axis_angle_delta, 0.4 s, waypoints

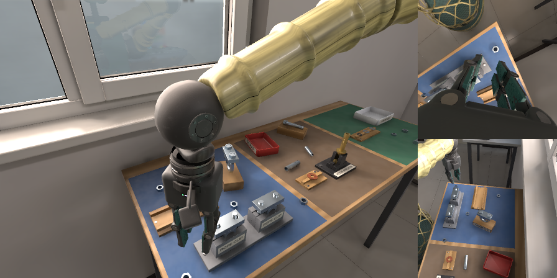R 480 158 120, 0 -1 -100, 62 79 -1, 32. Camera 238 228 465, 80 -31 -51, -36 -93 -1

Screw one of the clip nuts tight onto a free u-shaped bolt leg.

position: -1.4 3.3 -6.6; rotation: 0.01 0.02 1.00 27.1; gripper: 3.1
